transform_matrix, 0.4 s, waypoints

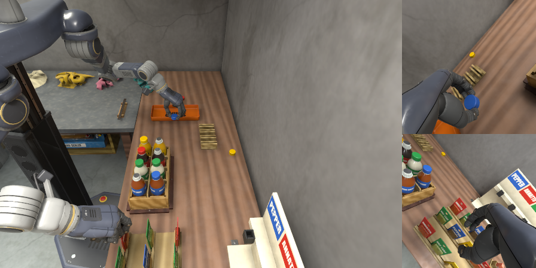R 390 -371 244, 0 -1 -100, 84 55 0, 37, tips 15 21 125, 23 73 125, 6 73 126, -10 40 66, -21 39 60. L 409 259 149, 1 1 -100, -100 7 -1, 24, tips 15 -27 124, 24 -65 126, 6 -66 125, -10 -42 56, -22 -42 51. Base. Camera 636 -624 834, -8 75 -66, 99 14 4
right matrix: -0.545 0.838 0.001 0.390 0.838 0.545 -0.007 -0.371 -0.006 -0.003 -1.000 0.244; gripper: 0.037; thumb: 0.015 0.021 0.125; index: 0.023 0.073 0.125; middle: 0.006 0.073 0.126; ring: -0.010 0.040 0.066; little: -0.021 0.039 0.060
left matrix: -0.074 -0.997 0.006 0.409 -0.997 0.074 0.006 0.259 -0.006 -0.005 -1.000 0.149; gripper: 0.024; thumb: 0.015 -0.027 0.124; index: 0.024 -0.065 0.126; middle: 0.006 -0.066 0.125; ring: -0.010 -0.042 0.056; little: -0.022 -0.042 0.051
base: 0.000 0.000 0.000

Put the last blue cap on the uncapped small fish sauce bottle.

right matrix: -0.545 0.838 0.001 0.390 0.838 0.545 -0.007 -0.371 -0.007 -0.003 -1.000 0.244; gripper: 0.038; thumb: 0.015 0.021 0.124; middle: 0.006 0.074 0.126
left matrix: -0.199 -0.980 0.002 0.392 -0.980 0.199 0.003 0.115 -0.004 -0.002 -1.000 0.191; gripper: 0.009; thumb: 0.016 -0.043 0.120; index: 0.023 -0.057 0.123; middle: 0.006 -0.059 0.122; ring: -0.010 -0.042 0.057; little: -0.021 -0.041 0.052
